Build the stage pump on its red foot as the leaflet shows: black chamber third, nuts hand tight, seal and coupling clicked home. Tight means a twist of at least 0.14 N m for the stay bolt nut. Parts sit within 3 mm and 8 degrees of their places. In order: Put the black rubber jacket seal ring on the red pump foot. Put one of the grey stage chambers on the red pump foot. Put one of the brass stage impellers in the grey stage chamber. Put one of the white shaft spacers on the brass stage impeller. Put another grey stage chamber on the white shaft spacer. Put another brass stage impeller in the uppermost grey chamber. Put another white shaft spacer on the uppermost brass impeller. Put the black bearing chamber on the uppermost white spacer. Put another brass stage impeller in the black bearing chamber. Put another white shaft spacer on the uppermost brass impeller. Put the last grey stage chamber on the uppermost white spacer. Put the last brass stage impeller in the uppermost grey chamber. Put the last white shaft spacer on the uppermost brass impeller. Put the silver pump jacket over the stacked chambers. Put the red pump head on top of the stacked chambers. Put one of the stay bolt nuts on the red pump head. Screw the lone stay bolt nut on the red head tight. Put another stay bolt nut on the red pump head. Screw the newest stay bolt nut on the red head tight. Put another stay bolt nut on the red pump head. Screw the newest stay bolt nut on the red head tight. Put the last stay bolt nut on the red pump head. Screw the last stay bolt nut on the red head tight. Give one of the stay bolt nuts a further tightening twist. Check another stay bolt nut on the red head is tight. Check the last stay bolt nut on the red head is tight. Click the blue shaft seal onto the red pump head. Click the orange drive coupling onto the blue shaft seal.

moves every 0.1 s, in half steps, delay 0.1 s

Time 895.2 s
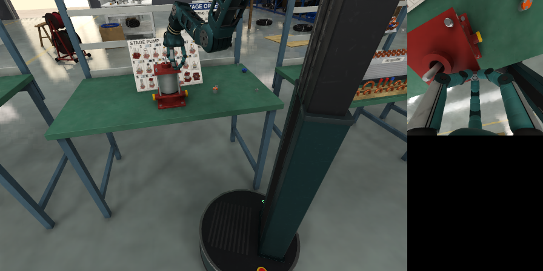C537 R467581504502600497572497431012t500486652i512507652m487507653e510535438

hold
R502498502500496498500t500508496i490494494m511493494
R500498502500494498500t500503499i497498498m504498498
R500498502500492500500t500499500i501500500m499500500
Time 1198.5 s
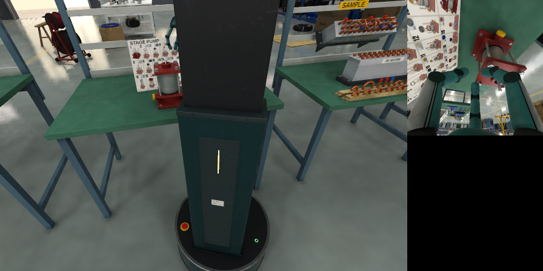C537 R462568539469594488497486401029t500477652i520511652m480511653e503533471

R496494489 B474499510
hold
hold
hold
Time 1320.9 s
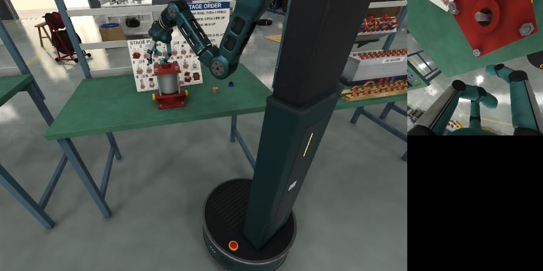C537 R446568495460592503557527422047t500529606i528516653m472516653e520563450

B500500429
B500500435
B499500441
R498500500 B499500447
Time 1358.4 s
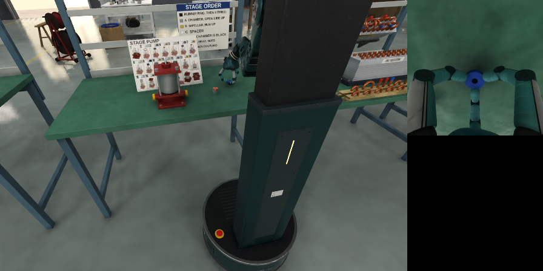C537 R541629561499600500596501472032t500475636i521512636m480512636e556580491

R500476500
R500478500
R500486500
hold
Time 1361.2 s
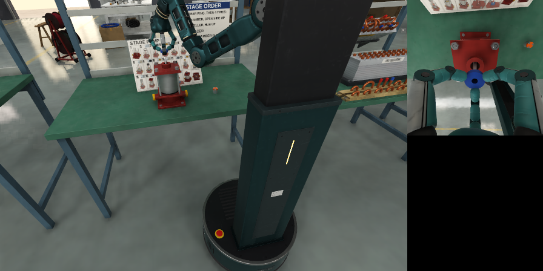C537 R452566514499600503594502467032t500475636i521512636m480512636e499562481

Ri487491491m513491491
R500502500i487491491m513491491
R500510502i487491491m513491491
R499516504498500500500i487491491m513490491
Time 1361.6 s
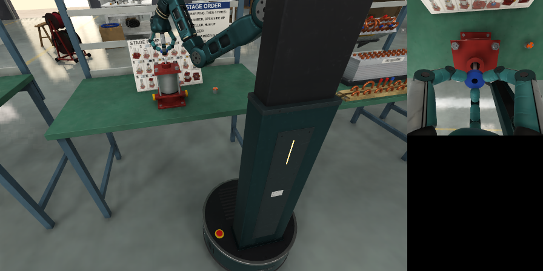C537 R452566514498600503595503468032t500475636i521512636m480512636e499562481

R500518502i487491491m513490491
R500516500i487491491m513490491
Ri487491491m512490491
R500502500i487490491m512490491
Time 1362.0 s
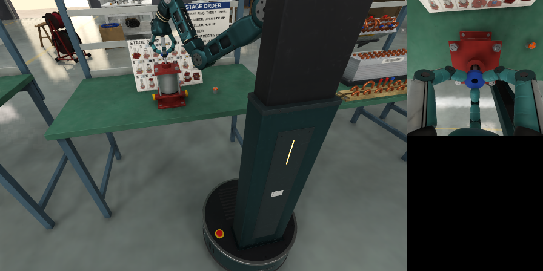C537 R452570514499600502595502467032t500475636i521512636m480512636e500564480

Ri487490491m512490491
Ri487490490m512490491
Ri487490490m512490491
Ri487490491m512490491
R500506500i487490491m512490491
R502516500i487490490m512490491
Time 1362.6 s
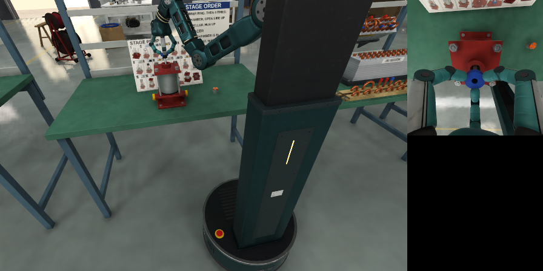C537 R452570514498600502595502468032t500475636i521512636m480512636e501564480

R502526500i487490490m512490491
R500530500i487490490m512490491
R500528500i487490490m512490491
R500522500i488490490m512490491
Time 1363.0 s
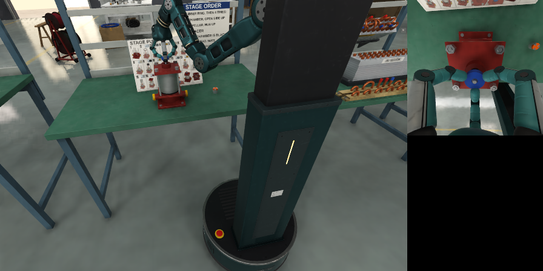C537 R452576514499600502595502468032t500475636i521512636m480512636e502567479

R500512500i488490490m512490491
Ri488490491m512490491
R500502500i488490491m512490491
Ri488490491m512490491
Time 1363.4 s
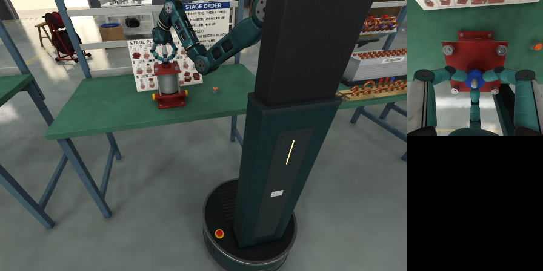C537 R452578514499600502595502468032t500475636i521512635m480512636e503569478

Ri488490491m512490491
R500502500i488490491m512490491
R500506500i488490491m512490491
R500506500i488490491m512490491
Ri488490491m512490491
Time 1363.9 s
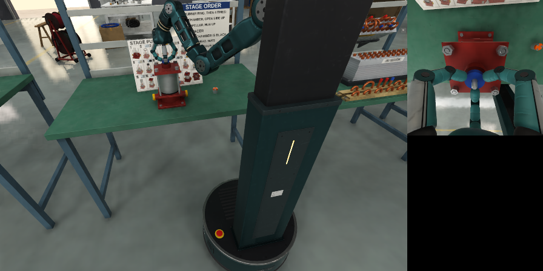C537 R452579514499600502595502468032t500475636i521512635m480512636e503570478

Ri488490491m512490491
Ri488490491m512490491
Ri488490491m512489491
Rt500505497i493495496m506494496
Rt500500499i499500500m501500500
Rt500499500i501500500m499500500
Rt500498500i501501500m499501500
Rt500498500i502501499m498501499
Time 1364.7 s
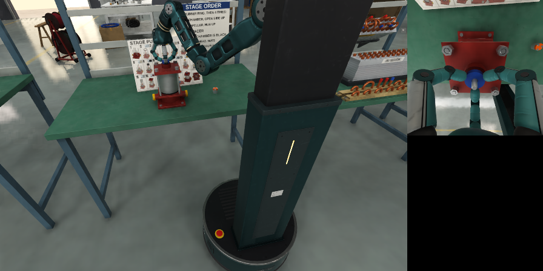C537 R452579514499600502595502468034t500473636i522513636m479512637e504570478

Rt500497500i502501499
Rt500497500i502501500m497502500
Ri502501500m497502500
Ri502501501
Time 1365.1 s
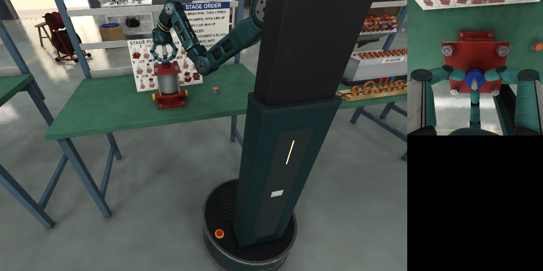C537 R452579514498600502595502468040t500470636i524514635m477513636e504570478

hold
Rt500500501m499501501
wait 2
R500492500498500500500
R500484502496500497500
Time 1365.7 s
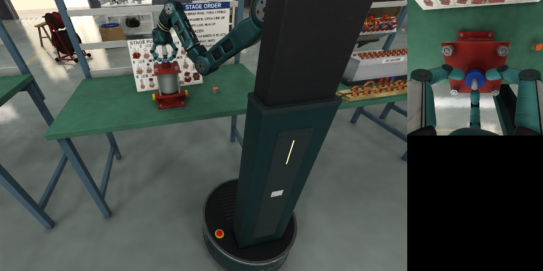C537 R452579514499600502595502468044t500470637i526515636m474515637e504570478

R500486502
hold
hold
Rt500504500i498499501m503498500
Rt500509500i493496501m508496500
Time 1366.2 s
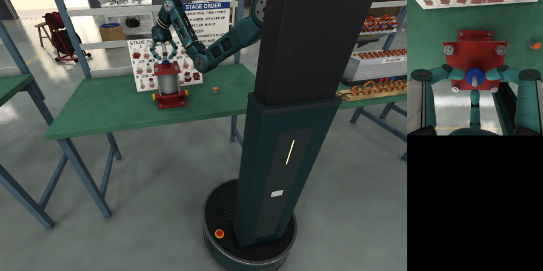C537 R452577514500600501595500468044t500470637i526515636m474515637e502568479

Rt500512500i490494500m511494500
Rt500510499i489494499m511494499
Rt500507499i495497499m505497499
Rt500501500i496497500m504498500
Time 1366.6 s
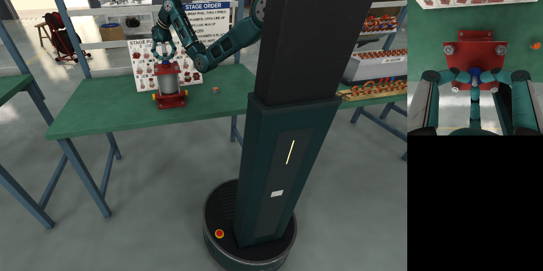C537 R452577514500600501595500468018t500483636i515509637m485509637e502568479

Rt500501500m502499500
Rt500499500i497498499m503499499
Rt500505497i492496495m508496495
Rt500501500i498499499m501499499
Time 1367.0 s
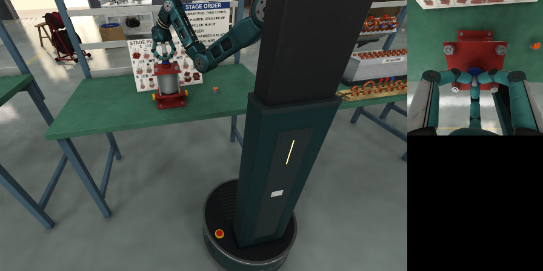C537 R452577514500600501595500468013t500484636i512507636m488507636e502568479

Rt500503498i496498497m504498497
Rt500499502i503502502m497502502
hold
Ri504502503
Ri501501501
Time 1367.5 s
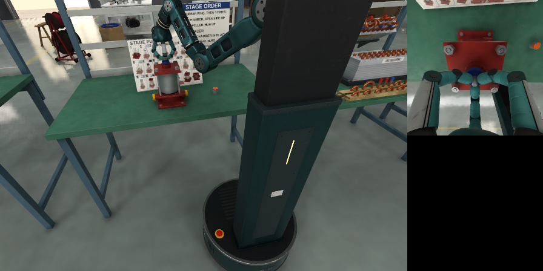C537 R452577514500600501595501468013t500485637i513507637m487507636e502568479

R500502500
R500508500
R500514500
R500516500m501500500
R500520500
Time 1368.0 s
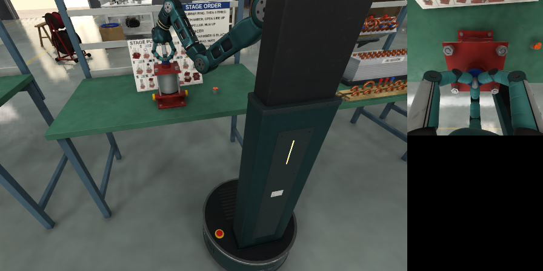C537 R452578514499600501595501467013t500485637i513507637m487507636e503568479

R500526500498500498500
R500530500
R500534500i500500501m500500501
R500534500t500502499i497498499m502499499
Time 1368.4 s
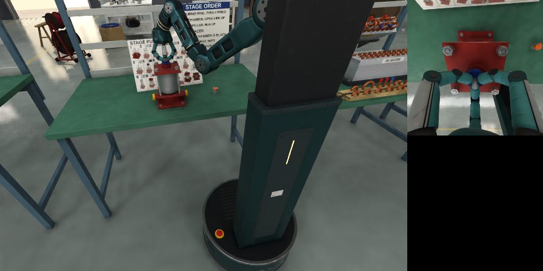C537 R452578514499600501595502467012t500486635i513507635m488507635e503569478

R500534500t500504498i494497497m505497497
R500534500t500506497i491495495m508495495
Rt500506498i491495496m509495496
hold
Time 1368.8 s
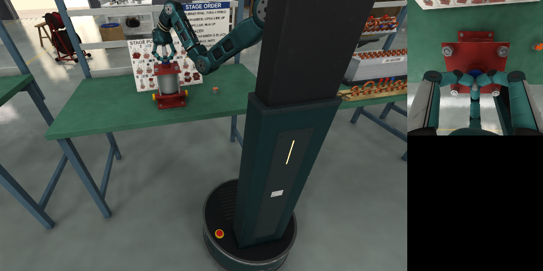C537 R452579514499600502595502467006t500489632i510506632m490506632e503569478

hold
R500518500i492496497m508496497
R500508500
R500498500t500503499i494496497m506496497
R500488500t500502500i495497498m505497498
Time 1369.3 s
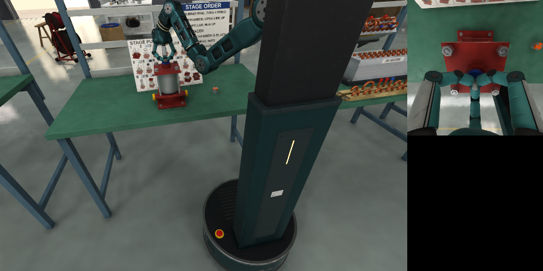C537 R452579514500600501595500467006t500489633i510506633m490506633e503569478

R500488500t500501500i497498499m503498499
Rt500499500i501500500m499500500
Rt500497501i503502501m497502501
hold
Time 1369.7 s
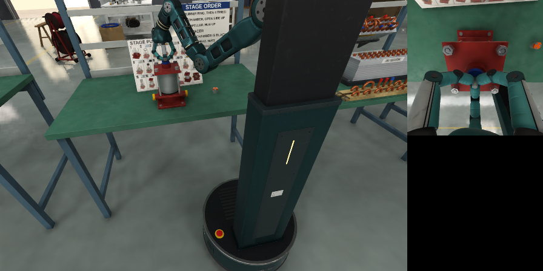C537 R452577514500600500595500467008t500487635i511506635m489506635e503568479

Rt500499501i501501501m499501501
hold
Rt500498500i502501500m498501500
Rt500492500i507504500m493504500
Rt500487500i511507500m488507500
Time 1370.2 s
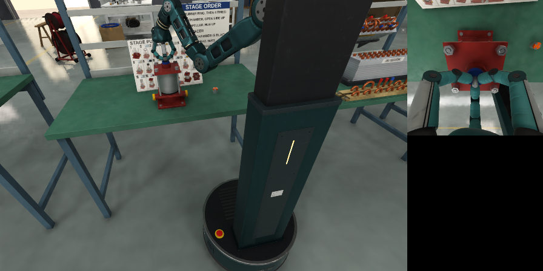C537 R452577514500600500595500467015t500484636i513508636m487508636e502568479

Rt500487502i511507501m488507501
Rt500492501
hold
Rt500499499
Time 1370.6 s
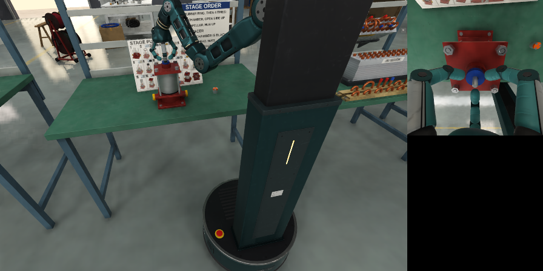C537 R452577514500600500595500467042t500470637i525514637m474515637e502568479

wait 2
R500506500
R500510500
R500514500
R500512500
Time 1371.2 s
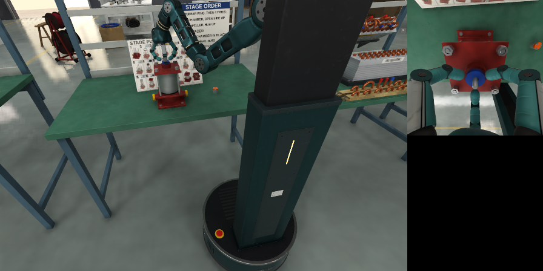C537 R452578514500600500595500467044t500470636i526515637m474515637e503568479

R502508500
hold
hold
hold
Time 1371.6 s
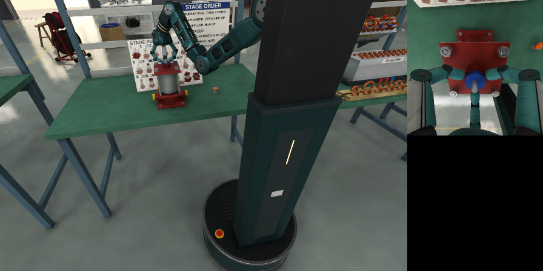C537 R452580514500600500595500467044t500470636i526515637m474515637e503569478

Rt500506500i495497500m505497500
hold
Rt500505500i495497500
Rt500499500i499500500m501500500
Rt500504497i492495495m508495495
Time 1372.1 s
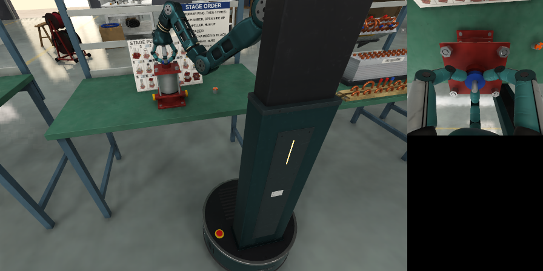C537 R452580514500600500595500467036t500474637i522513637m477513637e503569478

Rt500511493i484491488m516491489
Rt500515491i479488484m521488485
hold
Ri481489486m519489486
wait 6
R498492500
R498488500
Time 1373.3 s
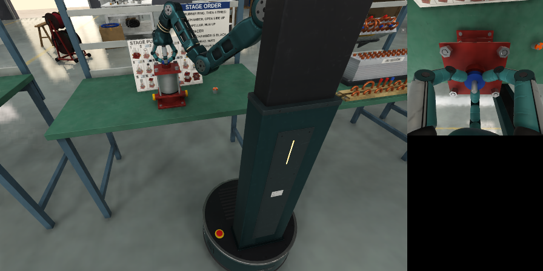C537 R452580514500600500595500468032t500475635i521512636m479512636e504570478

hold
R500488500
hold
hold
Rt500510494i485491490m515491490
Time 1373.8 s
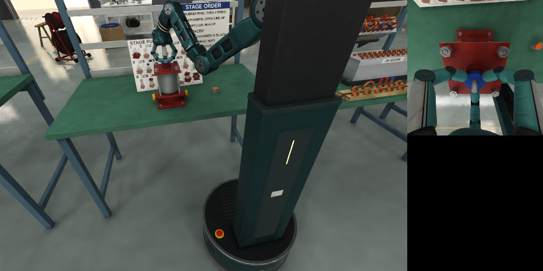C537 R452580514500600500595500468032t500475636i521512636m479512636e503569478

Rt500504498i494497497m506497497
Rt500499500i501500500m499500500
Rt500498500
Rt500497500i502501500m498501500
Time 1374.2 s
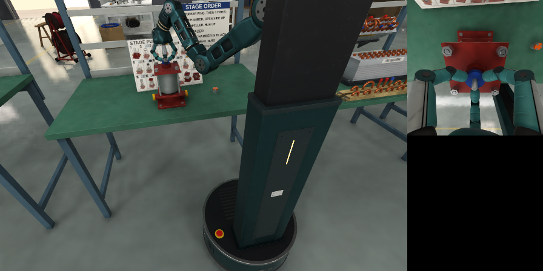C537 R452578514500600501595501468032t500475636i521512636m478513636e503569478

Rt500496500i504502500m497502500
Rt500495500i506504500m495503500
Rt500496501
R502500500
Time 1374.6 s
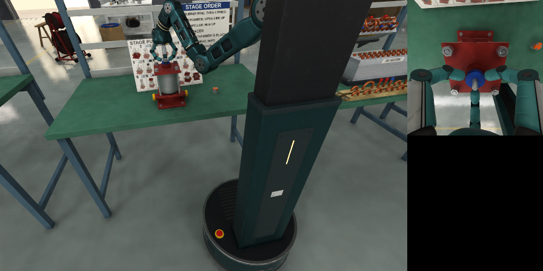C537 R452579514500600500595500468043t500470636i525515636m474515636e503569479

hold
R500498500
R498490500
R498476500
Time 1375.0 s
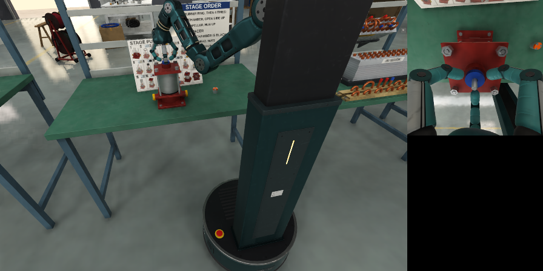C537 R452578514500600500595500467047t500469637i527516636m473516636e503568479

R500458500
R500446498
R502450500
R500466500
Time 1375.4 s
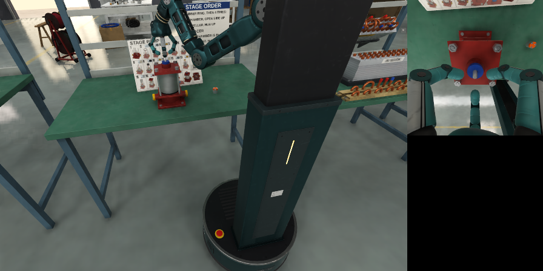C537 R452569514500600500595500467047t500469637i527516636m473516636e500564481

R500484500
hold
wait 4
R502502500
hold
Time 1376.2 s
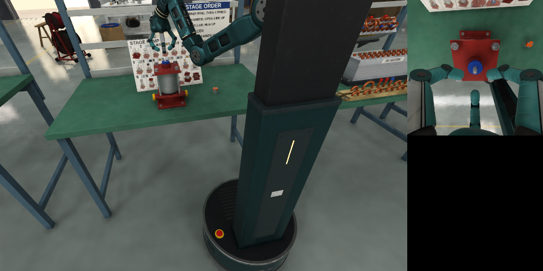C537 R452566514500600500595500467047t500469637i527516636m473516636e499561482

hold
hold
R513502509500502500500i499500500m501500500
R531506520502506500500t500503499i495497498m505497498
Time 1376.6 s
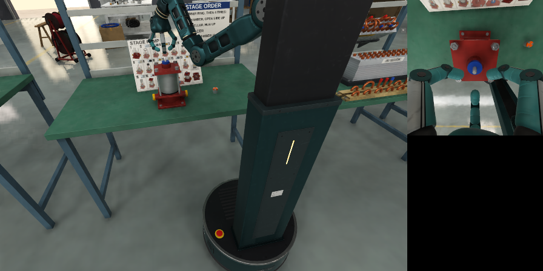C537 R452566514500600500595500467047t500469637i527516636m473516636e499561482

R558522539502514502500t500501500i498499500m502499500
R581536554503522505500t500504498i495497498m505497498
R595550559503524505500t500501500i501500501m499501501
R599556558504518503500
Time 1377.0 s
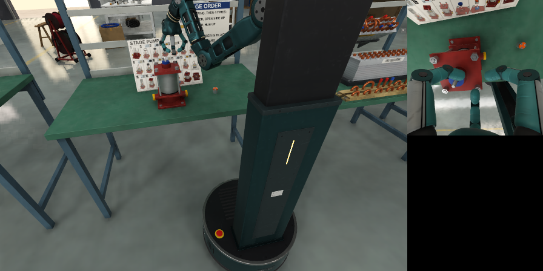C537 R466572523498600502590503456038t500472636i523513635m477513635e507567485

R602566550502496498500t500499501
R604574542501474496500
R602582530501464496500
R600588521501464496500
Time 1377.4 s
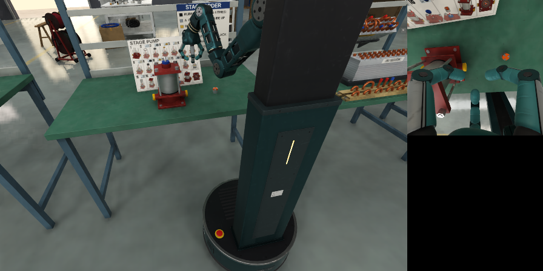C537 R488587533498600503593503463042t500471636i525514636m475515636e524577486

R597594512499470496500
R595598506496476497500
R585598502496486499500
R571594501496494499500
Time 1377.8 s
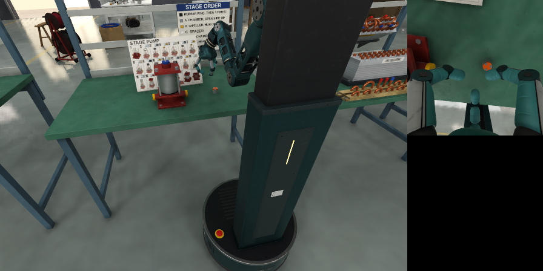C537 R508607535500600502599501483042t500471636i525514636m475515636e539586480

R545574500
R522550500
R508526500
hold
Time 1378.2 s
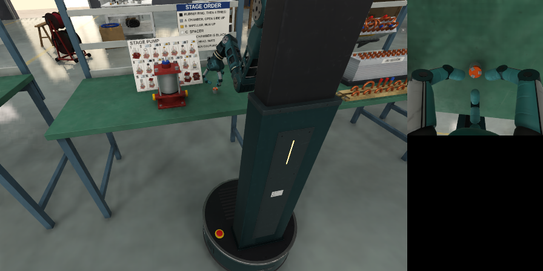C537 R516621535500600500599500484042t500471636i525514636m475515636e546591474

R500500500500500500500
hold
R500502500
R498514500
R498528500500498500500
R498534500
